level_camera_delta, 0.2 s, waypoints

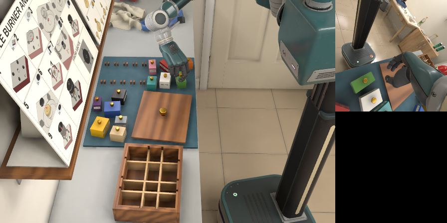R 40 941 1161, 2 100 -3, 63 -3 -78, 20, tips 16 29 124, 24 64 125, 6 64 125, -10 40 65, -21 39 60. Base. Camera 1043, 0 70 72, 100 0 0

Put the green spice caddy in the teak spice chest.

R510500550500497499501i500501500m501501500r500500500l500500500 B500500499
